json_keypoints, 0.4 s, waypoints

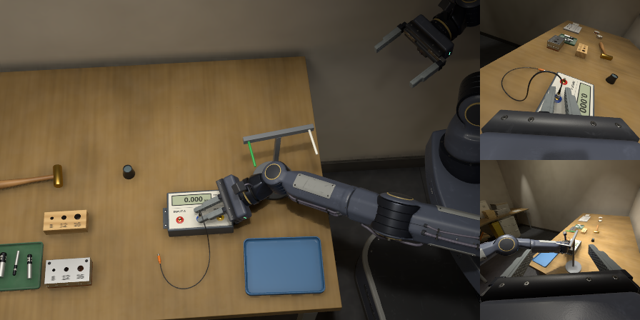R 280 -271 1191, 89 40 -22, 41 -91 1, 110. L 774 -137 867, 90 7 -42, 13 -98 12, 17. Camera 830 564 2423, -10 -47 -88, -98 20 1
{"right": {"points": [173.0, -318.2, 1218.0, 253.2, -211.3, 1190.6, 306.5, -329.8, 1192.4]}, "left": {"points": [665.3, -145.5, 917.7, 776.2, -155.6, 869.2, 771.4, -119.2, 864.7]}}

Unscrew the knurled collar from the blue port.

{"right": {"points": [173.3, -318.0, 1218.0, 253.4, -211.0, 1190.6, 306.8, -329.5, 1192.5]}, "left": {"points": [672.1, -107.0, 919.8, 771.6, -154.9, 869.3, 781.1, -119.2, 867.8]}}
